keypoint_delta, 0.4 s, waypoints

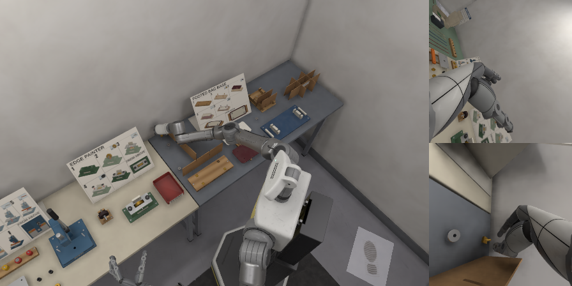R -281 1682 1170, -11 84 53, -99 -7 -11, 7, tips 16 34 134, 17 67 135, 7 47 80, -11 44 71. L -276 1247 280, -18 -17 97, 98 -2 18, 104, tips 9 10 133, 25 -112 135, 7 -113 135, -11 -113 131. Base. Camera 1735, 4 84 54, 100 -4 0

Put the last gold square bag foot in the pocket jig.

R499527500504499501495499500t500500500i500500500m500500500r500500500 L499500500501501500501501500 B500500500
